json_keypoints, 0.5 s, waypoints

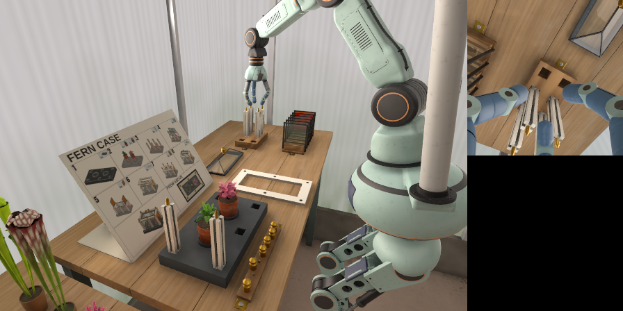R 472 -210 231, 0 1 -100, 100 -1 0, 40, tips 0 -28 146, 25 14 147, -24 14 146. Base. Camera 99 879 504, 37 -83 -42, -92 -40 -2
{"arm": {"points": [471.4, -210.5, 351.0, 441.8, -209.3, 230.9, 502.2, -209.8, 231.1], "thumb": [0.0, -27.8, 146.2], "index": [24.5, 14.3, 146.8], "middle": [-24.5, 14.3, 146.4]}, "base": [0.0, 0.0, 0.000]}

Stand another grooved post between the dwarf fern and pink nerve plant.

{"arm": {"points": [492.1, -302.2, 326.4, 462.6, -301.9, 206.3, 522.6, -302.5, 206.6], "thumb": [0.0, -27.2, 146.1], "index": [24.6, 14.4, 146.7], "middle": [-24.5, 14.7, 146.4]}, "base": [-0.1, 0.0, 0.000]}
